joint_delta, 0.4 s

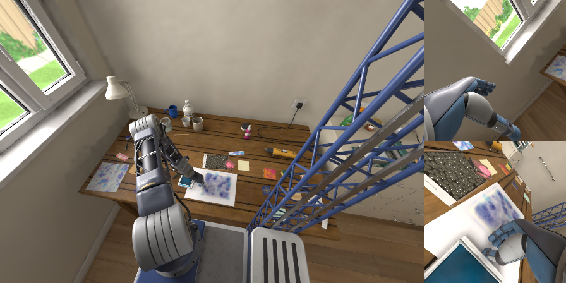R joints 59 84 -13 98 140 -21 -18, 240 -517 13, 8 -1 -100, -99 9 -8, 14, tips 12 26 104, 18 53 105, 3 53 105, -10 54 102. L joints -7 7 31 106 -38 43 59, 623 -100 596, 0 0 -100, -100 0 0, 81, tips 13 10 103, 18 -89 104, 3 -89 105, -11 -90 102. Torso joints 728. Camera 75 -76 964, 11 -63 -77, -99 -17 0

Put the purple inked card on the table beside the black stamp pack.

R501502495504497509502517t500492500i499511500m500510500r500507500
